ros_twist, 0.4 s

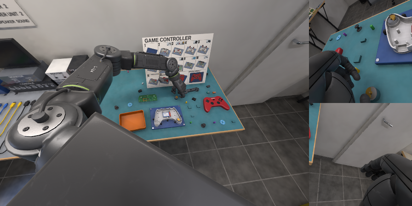R 350 -456 290, 0 0 -100, 100 0 0, 81, tips 13 -10 103, 18 89 104, 3 89 105, -11 90 102, -24 88 86. L 514 90 36, 0 0 -100, 20 98 0, 15, tips 14 -20 90, 14 -59 92, 5 -37 62, -8 -34 55, -18 -33 50. Base. Head 29 59. Camera 113 31 569, 45 25 -85, 48 -88 0

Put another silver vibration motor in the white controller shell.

right_twist: {linear: {x: 0.000, y: 0.000, z: 0.000}, angular: {x: 0.00, y: 0.00, z: 0.00}}
right_gripper: {position: 0.081}
right_thumb: {thumb_x: 0.000, thumb_y: 0.000, thumb_z: 0.000}
right_index: {index_x: 0.000, index_y: 0.000, index_z: 0.000}
right_middle: {middle_x: 0.000, middle_y: 0.000, middle_z: 0.000}
right_ring: {ring_x: 0.000, ring_y: 0.000, ring_z: 0.000}
right_little: {little_x: 0.000, little_y: 0.000, little_z: 0.000}
left_twist: {linear: {x: 0.001, y: 0.002, z: -0.002}, angular: {x: 0.00, y: 0.00, z: 0.00}}
left_gripper: {position: 0.016}
left_thumb: {thumb_x: 0.000, thumb_y: 0.000, thumb_z: 0.000}
left_index: {index_x: 0.000, index_y: 0.000, index_z: 0.000}
left_middle: {middle_x: 0.000, middle_y: 0.000, middle_z: 0.000}
left_ring: {ring_x: 0.000, ring_y: 0.000, ring_z: 0.000}
left_little: {little_x: 0.000, little_y: 0.000, little_z: 0.000}
cmd_vel: {linear: {x: 0.000, y: 0.000}, angular: {z: 0.000}}
head: {pan: 0.00, tilt: 0.00}
